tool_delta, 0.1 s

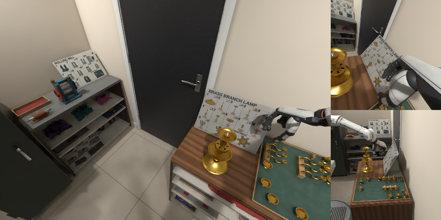R 520 550 451, -18 98 0, -7 -1 100, 48, tips 21 28 177, 34 97 178, 9 97 178, -14 57 94, -31 56 84. Base. Camera 1591, 0 67 75, 100 0 0

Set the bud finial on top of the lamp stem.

R460496503497498517491t500507500i500498500m500498500r500500500l501500500 B500500500
